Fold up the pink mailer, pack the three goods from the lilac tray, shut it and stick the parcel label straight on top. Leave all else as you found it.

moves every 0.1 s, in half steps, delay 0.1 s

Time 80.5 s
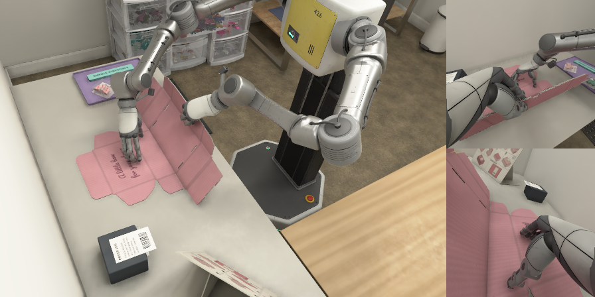C549 R454770480523597496496497400104t509492633i525611635m507613636r489613632e483694578 L496729483488587548591490541000t517459633i524446634m507445634r489446630e592668412

L522518515487498519500t500469485
L542532526481498529500t500469485
R506502502 L545538527480498533500t500469485e535596509
R500476500 L541546523479500535500t500469486e539600514
R490446498 L536554519481500536500t500470486e544604520
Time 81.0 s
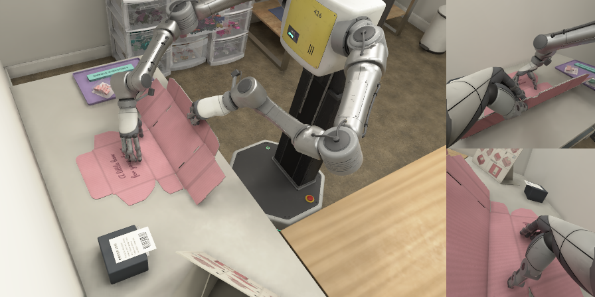C549 R454769480524597496497497400101t509494633i525611635m507611635r489613632e483693578 L504735488467588534589518541000t517459633i524446634m507444635r489445631e600687413

R471424498500510500500t500498500m500501500e482452504 L534558519481498534500t500470486e547604528
R457422506504522501500t499496500 L534564517481498534500t499470485i498511495m499508495e550600533
R445442512507530505500m499502500 L532568516481500536500t499470485e550594537
R439468516507534505500 L531574515481500536500t499470485e550586539
R437480515507538505500 L525576513481500534500t499470486
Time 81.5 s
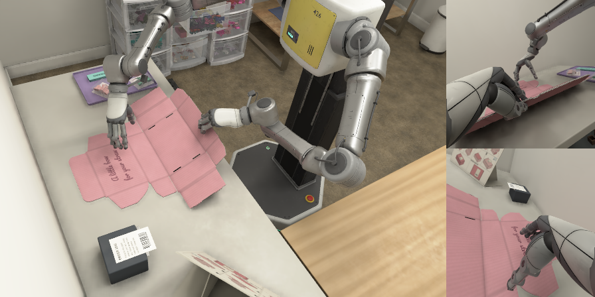C549 R441754481521598495477501403104t509490633i525611635m506612636r489613632e478681581 L511751491440578519578552535000t517459633i525446634m507444634r489444631e613712421

R437484515509538505500 L523576513483500530500t499470486
R437484515508538507500 L519566511485500524500t499470486i498510496e521550535
R438486518508538507500 L516550510489500519500t499470486e508532524
R436484517508538507500 L511528506494500511500t499470486
R437486515506536506500 Lt499470486
